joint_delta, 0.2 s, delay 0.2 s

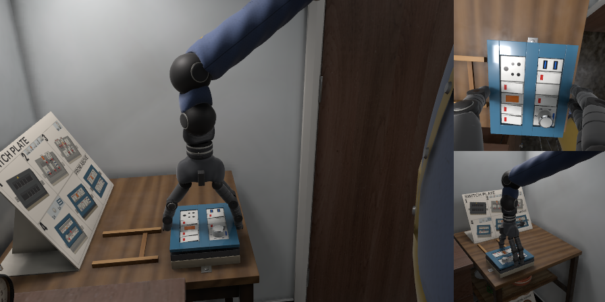R joints 87 50 -118 115 -62 -15 -61, 613 -302 62, 2 0 -100, -85 -53 -1, 150, tips 0 -87 177, 15 86 179, -15 86 179. Torso joints 833. Base. Camera 194 372 567, 42 -82 -38, -89 -45 -3

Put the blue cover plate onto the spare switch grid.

R497500500499503498499485t500521505i500483505m500484505 B500500500
